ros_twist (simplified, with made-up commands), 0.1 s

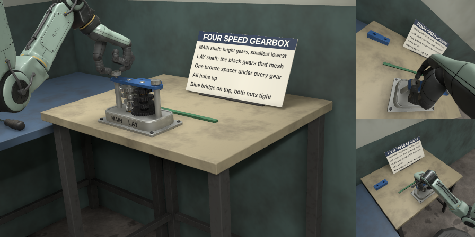R 515 83 143, 0 0 -100, 93 -36 0, 12, tips 23 34 129, 24 76 131, 8 54 76, -14 52 68. Base. Camera -427 -1104 494, 67 67 -32, 69 -72 -6

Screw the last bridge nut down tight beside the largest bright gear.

twist: {linear: {x: 0.000, y: 0.004, z: -0.005}, angular: {x: 0.00, y: 0.00, z: 0.00}}
gripper: {position: 0.000}
thumb: {thumb_x: -0.002, thumb_y: -0.066, thumb_z: 0.033}
index: {index_x: -0.012, index_y: 0.067, index_z: 0.047}
middle: {middle_x: 0.000, middle_y: 0.000, middle_z: 0.000}
ring: {ring_x: 0.000, ring_y: 0.000, ring_z: 0.000}
cmd_vel: {linear: {x: 0.000, y: 0.000}, angular: {z: 0.00}}
